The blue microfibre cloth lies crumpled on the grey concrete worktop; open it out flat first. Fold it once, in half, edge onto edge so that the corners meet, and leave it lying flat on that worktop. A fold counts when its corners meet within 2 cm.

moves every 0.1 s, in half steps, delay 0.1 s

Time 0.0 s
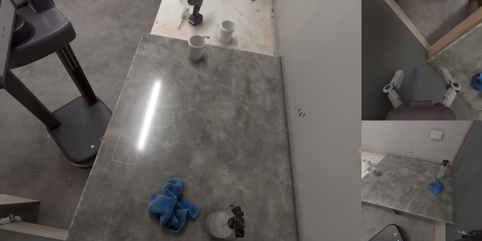C562 R385680249500600500572500569070e380631274

hold
R513500504500496500500
R533500509500488500493
R557500518500478500500
R578500524500470500493
R590500527500466500500
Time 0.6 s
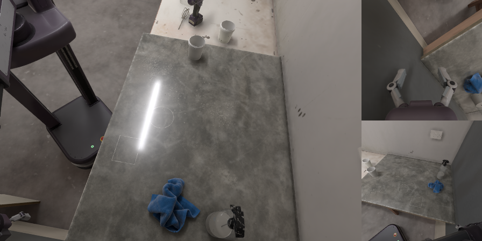C562 R395680252500600500564500577062e385631275

R594500528500466500495
R594500528500466500500
R594500528501464498495
R593500530501464498500
R593500530500466500495
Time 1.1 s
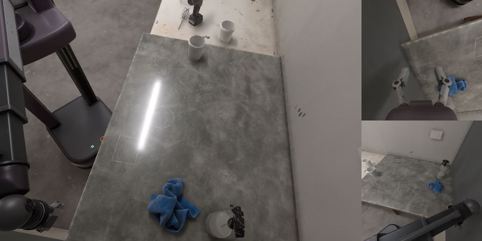C562 R420680260500600500535500594051e407631282

R594500528500466500500
R594500528501464498495
R594500528501464498500
R592500528500466500495
R592500528500466500500
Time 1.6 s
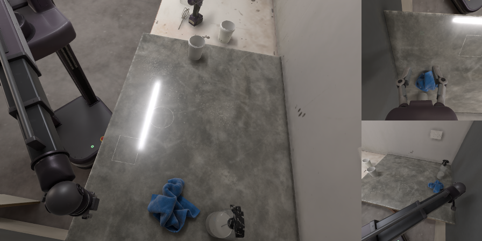C562 R443680267500600500505500600042e430631288

R594500528500466500495
R594500528501464498500
R594500528501464498495
R594500528500466500500
R592500528500466500500
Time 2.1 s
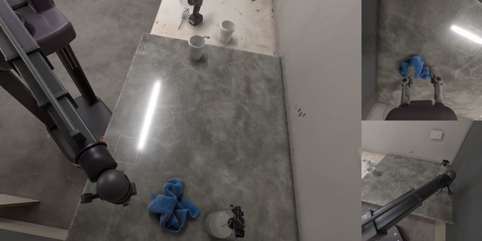C562 R472680275500600500469500595029e453631294

R580500525500470500500
R561500519501476498500
R536500512501486498500
hold
R502500501
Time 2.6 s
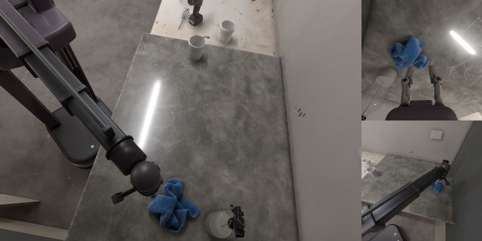C562 R488680280500600500450500586029e470631299

R500500500500500500500
R500500500
R498504499
R498514499e498514499
R500526500e500526500
R500540500e500536500
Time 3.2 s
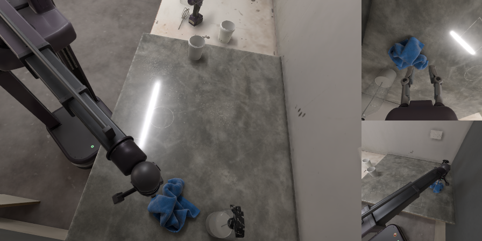C562 R488682280500600500450500586029e470633299

R500552500e500544500
R500558500e500546500
R500556500e501544498
R500558500e500544500
R500556500e500544500
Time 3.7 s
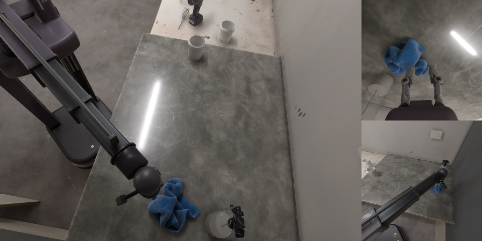C562 R488694280500600500450500586029e470644299

R500556500e500544500
R500556500e500544500
R500556500e501544498
R500556500e501544498
R500556500e501544498
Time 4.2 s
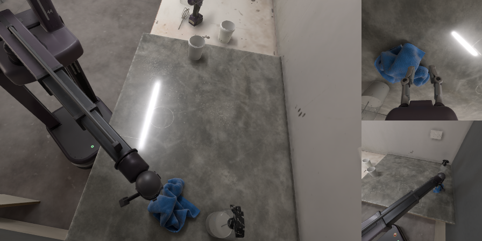C562 R488706280500600500450500586029e470657299

R500550500e500544500
R500538500e500538500
R500522500e500522500
hold
hold
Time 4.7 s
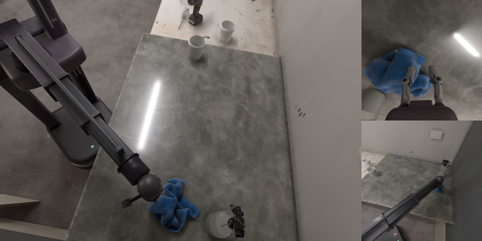C562 R488716280500600500450500586029e470667299

hold
hold
hold
hold
hold
R505500497
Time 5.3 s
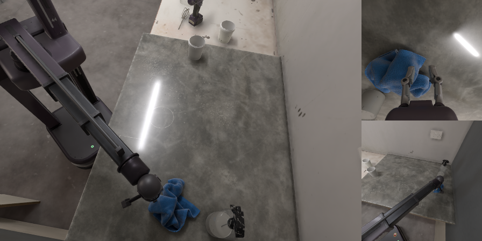C562 R488716280500600500450500586029e470667299

R507500496
hold
hold
hold
R500504500
R500518500e500518500
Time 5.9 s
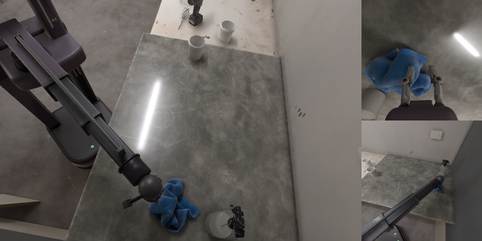C562 R489716280500600500450500586029e471667298

R500534500e500534500
R500542500e500542500
R500536500e501536498
R500520500e501520498
hold
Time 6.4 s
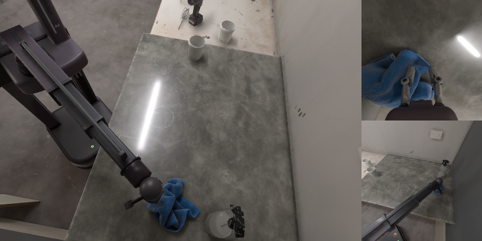C562 R489724280500600500450500586029e471675298

hold
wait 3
R500502500
hold
R500504500
R500506500
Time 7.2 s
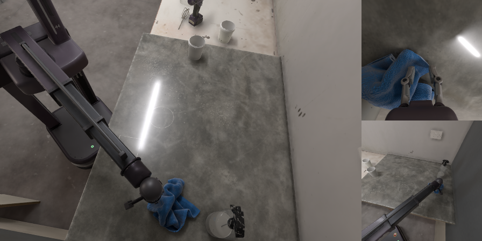C562 R489725280500600500450500586029e471676298

R500508500
R500508500
R500508500
R500508500
R500510500500500500497
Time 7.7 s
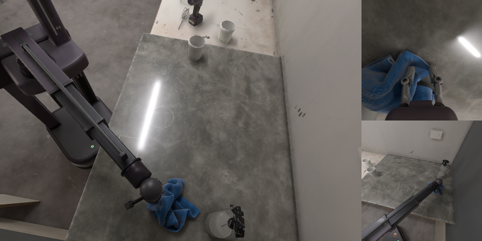C562 R489727280500600500450500586029e471678298

R500508500
R500496500e500496500
hold
hold
hold
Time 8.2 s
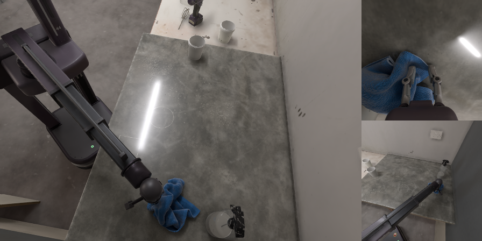C562 R489727280500600500450500586026e471678298

hold
hold
R500500500500500500490
hold
hold
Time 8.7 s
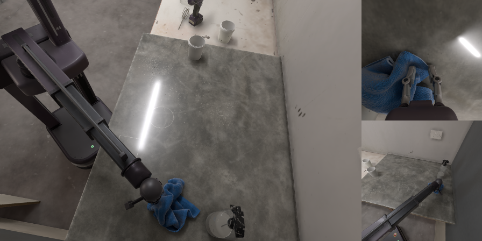C562 R489727280500600500450500586026e471678298

hold
hold
hold
R500500500500500500492
hold
hold
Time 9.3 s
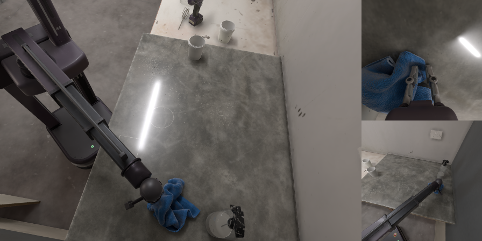C562 R489727280500600500450500586012e471678298

hold
R500500500500500500495
hold
hold
hold
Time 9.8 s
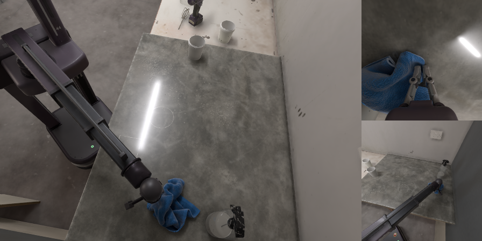C562 R489727280500600500450500586003e471678298

hold
hold
R500500500493504502500
R501500502486510504500
R501498504478514504500
R500496506472518505500
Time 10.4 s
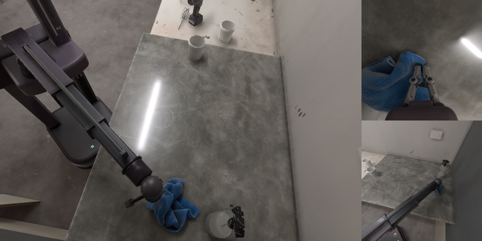C562 R489727280499600495453504588003e472678301

R500492508469520506500
R500488508467522505500
R502482509468520503500
R501480511468520502500
R499478510466520501500
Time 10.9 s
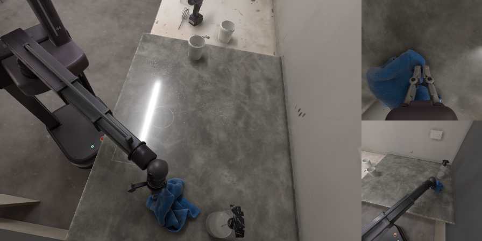C562 R489725282491594468468528591003e475679315

R499476512465518500500
R500472515465518499500
R500468516466518497500
R500466516466516497500
R500464516466514497500
